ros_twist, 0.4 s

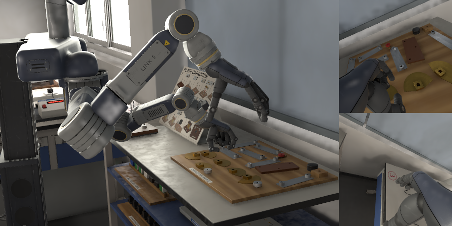R 401 -492 359, 0 0 -100, 97 -26 0, 96, tips 15 -12 123, 21 106 124, 4 106 125, -13 107 122, -28 104 102. L 559 90 73, 6 -30 -95, -98 -22 1, 19, tips 17 -23 106, 17 -70 108, 7 -44 74, -10 -40 66, -22 -39 59. Base. Camera 22 -1565 651, 20 95 -24, 97 -22 -5

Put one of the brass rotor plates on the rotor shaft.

right_twist: {linear: {x: 0.000, y: 0.000, z: 0.000}, angular: {x: 0.00, y: 0.00, z: 0.00}}
right_gripper: {position: 0.096}
right_thumb: {thumb_x: 0.000, thumb_y: 0.000, thumb_z: 0.000}
right_index: {index_x: 0.000, index_y: 0.000, index_z: 0.000}
right_middle: {middle_x: 0.000, middle_y: 0.000, middle_z: 0.000}
right_ring: {ring_x: 0.000, ring_y: 0.000, ring_z: 0.000}
right_little: {little_x: 0.000, little_y: 0.000, little_z: 0.000}
left_twist: {linear: {x: 0.027, y: -0.094, z: -0.074}, angular: {x: -0.01, y: 0.01, z: -0.10}}
left_gripper: {position: 0.019}
left_thumb: {thumb_x: 0.000, thumb_y: 0.000, thumb_z: 0.000}
left_index: {index_x: 0.000, index_y: 0.000, index_z: 0.000}
left_middle: {middle_x: 0.000, middle_y: 0.000, middle_z: 0.000}
left_ring: {ring_x: 0.000, ring_y: 0.000, ring_z: 0.000}
left_little: {little_x: 0.000, little_y: 0.000, little_z: 0.000}
cmd_vel: {linear: {x: 0.000, y: 0.000}, angular: {z: 0.000}}
